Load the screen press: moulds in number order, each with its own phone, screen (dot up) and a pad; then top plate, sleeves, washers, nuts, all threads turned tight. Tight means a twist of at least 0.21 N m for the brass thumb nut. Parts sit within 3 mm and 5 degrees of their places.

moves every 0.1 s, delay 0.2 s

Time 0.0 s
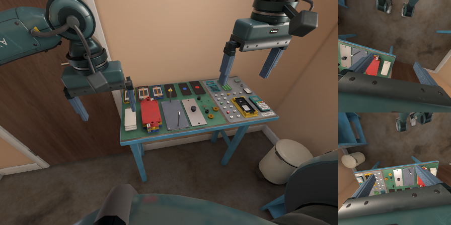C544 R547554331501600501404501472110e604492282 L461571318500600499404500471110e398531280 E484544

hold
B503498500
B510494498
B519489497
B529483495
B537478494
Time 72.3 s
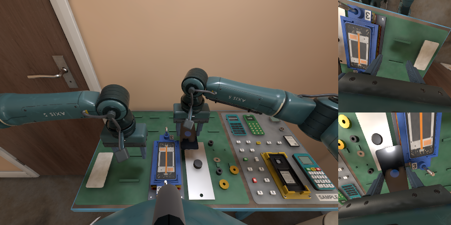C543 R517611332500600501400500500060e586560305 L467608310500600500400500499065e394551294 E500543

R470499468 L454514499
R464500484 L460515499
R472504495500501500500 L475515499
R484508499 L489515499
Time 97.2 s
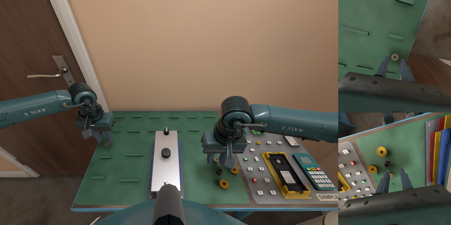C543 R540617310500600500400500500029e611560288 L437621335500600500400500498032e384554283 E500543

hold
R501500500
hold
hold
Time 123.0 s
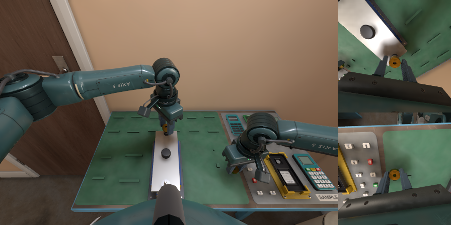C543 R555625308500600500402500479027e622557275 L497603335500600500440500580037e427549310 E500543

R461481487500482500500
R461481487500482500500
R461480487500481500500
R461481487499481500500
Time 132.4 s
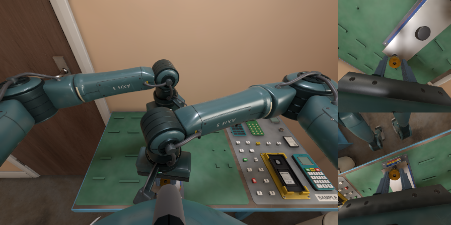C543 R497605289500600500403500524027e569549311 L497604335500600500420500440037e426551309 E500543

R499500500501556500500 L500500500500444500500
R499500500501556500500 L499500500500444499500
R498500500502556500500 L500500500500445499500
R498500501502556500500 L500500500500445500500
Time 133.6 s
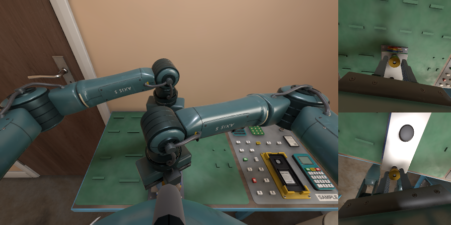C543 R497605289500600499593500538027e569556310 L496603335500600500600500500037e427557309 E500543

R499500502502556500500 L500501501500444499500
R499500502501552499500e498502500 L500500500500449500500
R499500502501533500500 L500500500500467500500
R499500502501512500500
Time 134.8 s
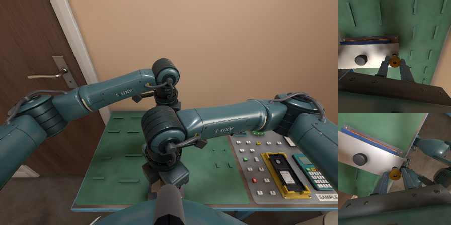C543 R497605289499600500563500422037e569560309 L497603335500600500528500596029e428561308 E500543

R500500500499445500500 L500500500501555500500
R500500500499445500500 L500500500500556501500
R500500500500444500500 L500500500500556501500
R500500500500444500500 L500500500500556500500
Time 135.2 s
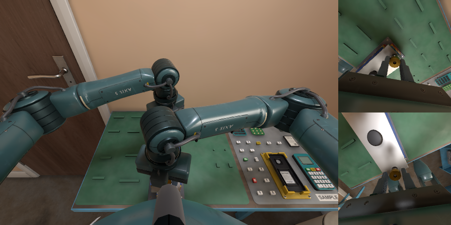C543 R497605289500600499599500486037e569558310 L497603335500600500586500550028e427559308 E500543

R500500500499444500500 L500500500501556500500
R500500500499444500500 L500500500501556500500
R500500500499444500500 L500500500500556500500
R501500500499444500500 L500500500500556501500
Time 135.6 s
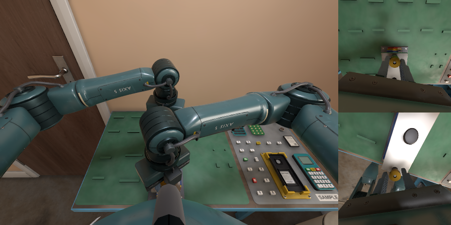C543 R497605289500600500577500564037e568555311 L497603335500600500595500470028e427556309 E500543

R500500500500445500500 L500500500500555501500
R500500500500445500500 L500500500500556501500
R500500500499444500500 L500500500500556500500
R501500500499444500500 L500500500501556500500
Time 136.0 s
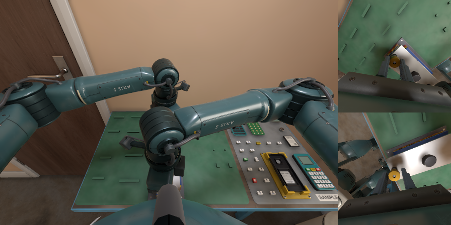C543 R497605289500600500504500600037e568552311 L497603335500600500542500409027e427554309 E500543

R500500500499444500500 L500500500501556501500
R500500500499444500500 L500500500501556501500
R500500500499444500500e501490501 L500500500501556500500
R500500500500444500500 L500500500500556500500
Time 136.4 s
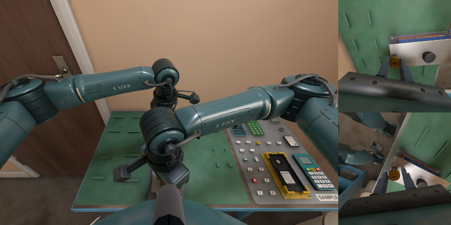C543 R497605289500600500429500570037e569550311 L497603335500600500461500408027e427552309 E500543

R500499500500444500500 L500500500500556500500
R500499500499445500500 L500500500501556500500
R500500500499445500500 L500500500501556501500
R500500500499445500500 L500500500500556501500
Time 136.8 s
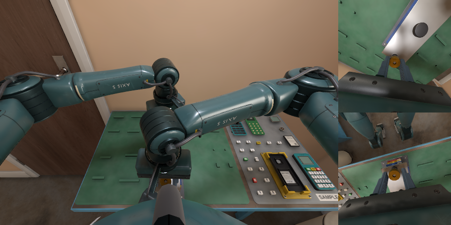C543 R497604289500600501400500494037e569546311 L497603335500600500405500468027e426550310 E500543

R500500500500444500500 L500500499500555500500
R500500500500445500500 L500500500500555500500
R500500500499446500500 L500500500500554501500
R500500500499453499480 L500500500501547501510
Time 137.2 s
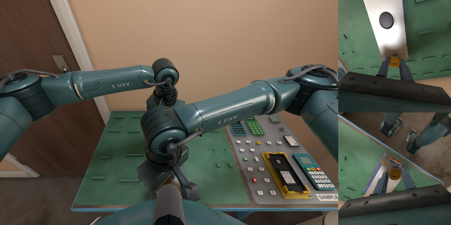C543 R497604289499600500437500422037e569545311 L497603335500600500412501548027e426549310 E500543

R500500500500483500500 L500500500501517500500
R500500500501517500500 L500500500500483500500
R500500501501540500500 L500500500500460500500
R500500501501551500500 L500500500500449500500
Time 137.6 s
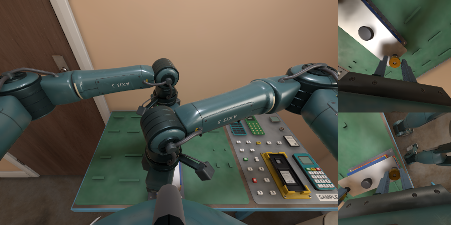C543 R497604289499600500476500403028e569545312 L497603335501600500441500580037e426548310 E500543

R500500500501556500500 L500500500500445500500
R500500500501556500500 L500500500499445500500
R500500500501555500500 L500500500499445500500
R500500500501555500500 L500500500500444499500
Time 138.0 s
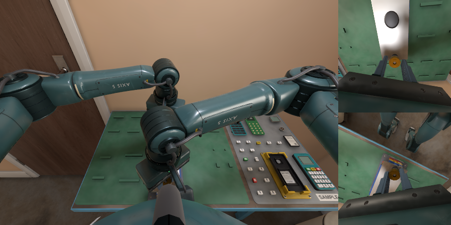C543 R497604289500600500416500446027e569546311 L497603335500600500402500518037e426549310 E500543

R500500500501555500500 L500500500500444499500
R499500500501556500500 L499500500500444500500
R499500500501556500500 L499500500500445500500
R499500500501556500500 L500500500500444500500
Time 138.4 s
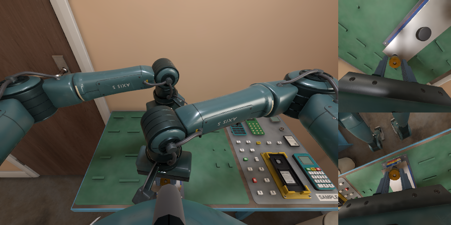C543 R497604289500600500403500526027e569548311 L497603335500600500421500439037e426550310 E500543

R499500500501555500500 L500500500500444500500
R499500500501556500500 L500500500500445499500
R499500500501556500500 L500500499500444499500
R498500501501556500500 L500500500500444500500
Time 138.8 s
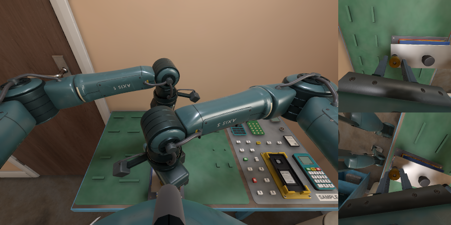C543 R497605289500600500454500589027e569550311 L497603335500600500492500400037e427552309 E500543

R498500501501556500500 L500500500500444500500
R498500501501556500500 L500500500500444499500
R498500501501556499500 L499500500500444499500
R498500501502556499500 L499501500499445500500
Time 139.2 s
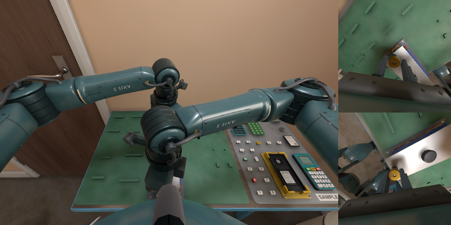C543 R497605289500600499536501593027e569552311 L497603335500600500569500427037e427553309 E500543

R498500501502555500500 L500500500499445500500
R498500502502555500500 L500500501500444500500e503509499
R499500502501556500500 L500500500500445500500
R499500502501557500500 L500501500500444499500
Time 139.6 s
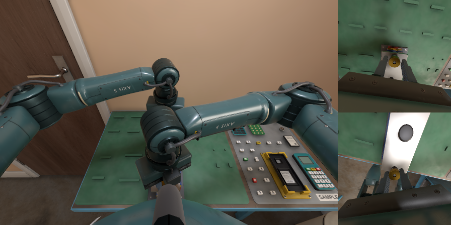C543 R497605289500600499593500537027e569554311 L497603335500600500600500502037e427555309 E500543

R499500502502555500500 L500500500500445500500
R499500502502556500500 L500500500500444500500
R499500502501554500500 L500500500500446500500
R499500502501547500510 L500500500500454499480
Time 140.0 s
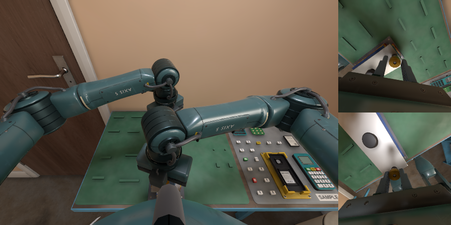C543 R497605289500600499590500456027e569557310 L497603335500600500566500575037e428559308 E500543

R499500502501517500500 L500500500500483499500
R500500500500483499500 L500501500500516500500
R500500499500460499500 L499501500500540501500
R500500500500449500500 L500501500500552501500
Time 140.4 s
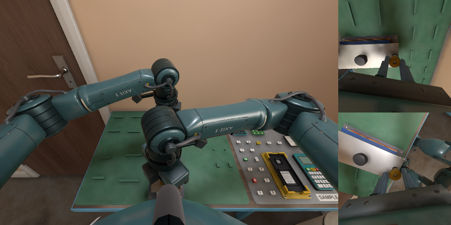C543 R497605289499600500563500422037e569560309 L497603335500600500528499596028e428561308 E500543

R500500500499445500500 L500501500500555501500
R501500500499445500500 L500501500500555501500
R500500500500445500500 L500501500500556501500
R500500500500444500500 L500501500501556501500
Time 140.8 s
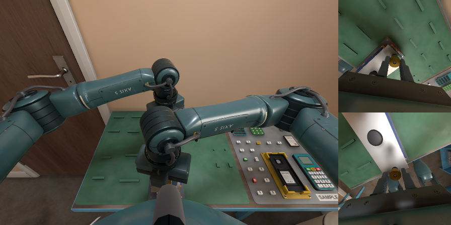C543 R497605289500600499599500486037e568557310 L497603335500600500586500551027e427558309 E500543

R500500500499444500500 L500501500501555501500
R501500500499444500500 L500501500500556501500
R501500500499444500500 L500501500500556501500
R500500500499444500500 L500501500501557500500
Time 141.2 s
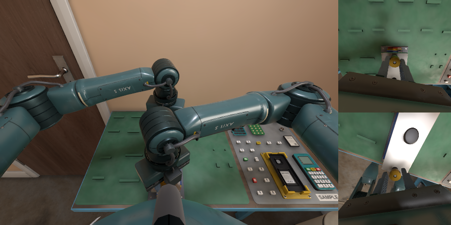C543 R497605289500600500577500564037e568554311 L497603335500600500596500471027e427556309 E500543

R500500501499445500500 L500501500501556500500
R500500501500444500500 L501501500501556501500
R500500500500444500500 L501501500501556501500
R500500500499445500500 L501501500501556501500
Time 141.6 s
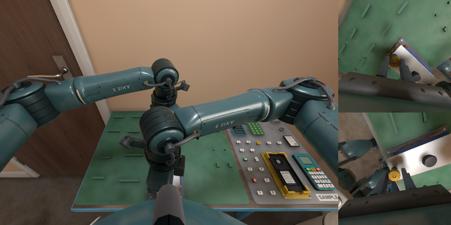C543 R497605289501600500504500600037e569552311 L497603335500600500542500409027e426554309 E500543

R500500500499445500500 L501501500500556500500
R500500500499445500500e501491501 L501501500500555500500
R500500500499444500500 L501501499501556500500
R500500500499444500500 L501501499501556500500
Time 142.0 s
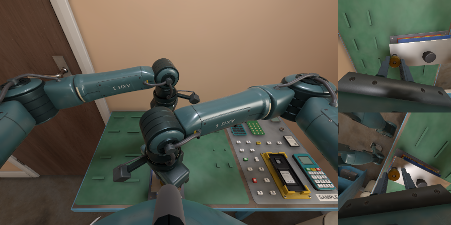C543 R497605289500600500429500570037e569550311 L497603335500600500461500408027e427552309 E500543

R501500500500444500500 L500501499500556500500
R500500500500448500500 L500501499500552500500
R500500500500467500500 L500501499500533500500
L500501499500513500500
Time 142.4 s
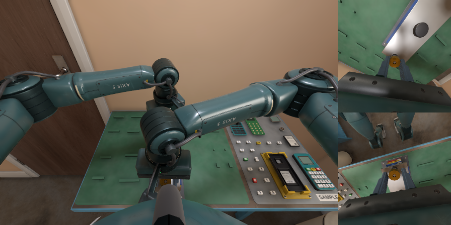C543 R497605289500600501400500495037e569547311 L497603335500600500406500466027e426550310 E500543

hold
hold
R500500500499477500500 L500501499500522500500
R500500500499454500500 L500501499501546501500
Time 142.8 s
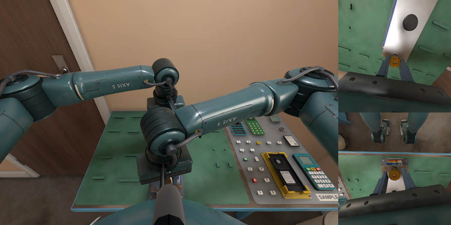C543 R497605289500600501403500476037e569546311 L497603335500600500401500486027e426550310 E500543

R500500500500445500500 L500501499501555501500
R500500500500444500500 L500501499500556501500
R500500500499445499500 L500501499500555501500
R500500500499453499480 L499501499500548501510
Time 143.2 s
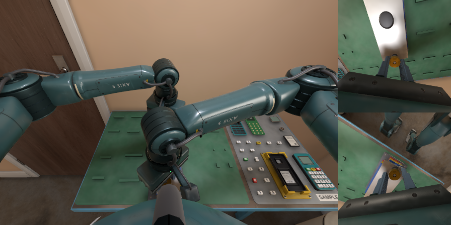C543 R497605289499600500437500422037e569546311 L497603335500600500412500548027e426549310 E500543

R500500500500483500500 L499501499500517501500
R500500500500516500500 L500500500500483500500
R500500501501540500500 L501499501500460500500
R500500501501551500500 L500500501500449500500
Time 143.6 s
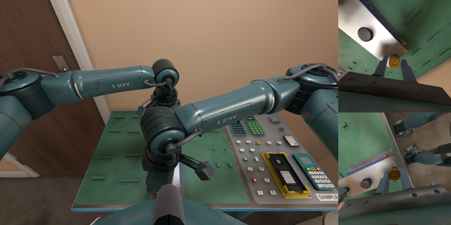C543 R497605289500600500477500403028e569545312 L497604335500600500441500581037e426548310 E500543

R500500500501555500500 L500500500500445500500
R500500500501556500500 L499500500500445500500
R500500500501556500500 L500500500500444500500
R500500500501556500500 L500500500500444500500
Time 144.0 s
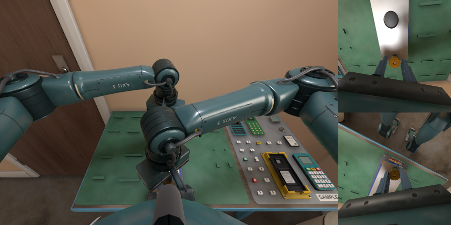C543 R497605289500600500417500445027e569546311 L497603335500600500402500519037e426549310 E500543

R500500500501556500500 L500500500500444499500
R499500500501556499500 L500500500500444499500
R499500500501556499500 L500500500500444500500
R499500500501556500500 L500500500500444500500
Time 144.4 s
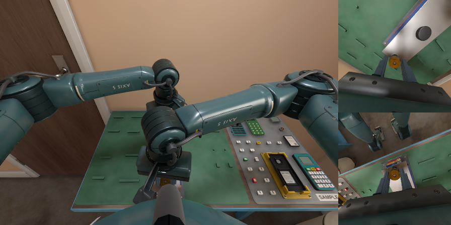C543 R497605289500600500403500525027e569548311 L497603335500600500420500440037e426550310 E500543

R499500500501556500500 L500500500500444499500
R499500500501556500500 L500500500500445499500
R498500500501556500500 L500500500500444500500
R498500501501555500500 L500500500500444500500
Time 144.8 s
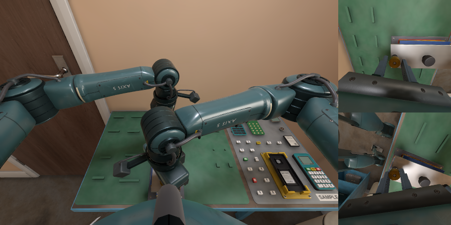C543 R497605289500600499454501589027e569550311 L497603335500600500491500400037e426552309 E500543

R498500501501556500500 L499500500500444499500
R498500501502556500500 L499500500500444499500
R498500501502556499500 L500500500499444500500
R498500501502556500500 L500500500499445500500
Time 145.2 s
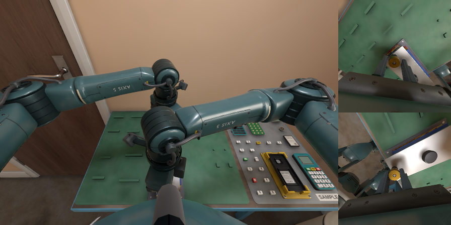C543 R497605289500600499535501594027e569552311 L496603335500600500568500427037e426553309 E500543

R498500502502556500500 L500500500500444500500e502508499
R498500502501556500500 L499500500500444500500
R498500502501556500500 L500501500500445499500
R499500502502557500500 L500500500500444499500
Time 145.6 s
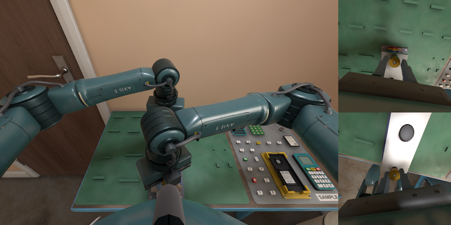C543 R497605289500600499592500538027e569555311 L497603335500600500600500501037e427556309 E500543

R499500502502557500500 L500500500500444500500
R499499502501555499500 L500500500500444500500
R499499502501553500500 L500500500500446500500
R499499502501545500510 L500500500499455500480
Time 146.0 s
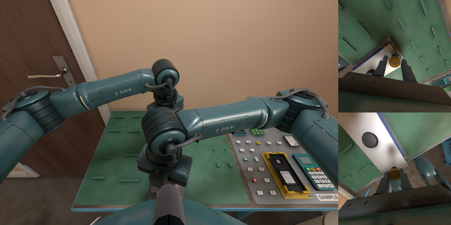C543 R497605289500600499590500456027e569558310 L497604335500600500567500574037e427559309 E500543

R499499502501515500500 L500501500499486500500
R500500501500483499500 L500501500500518500500
R500501500500460499500 L500501500501540500500
R500500500500449500500 L500501500500551500500
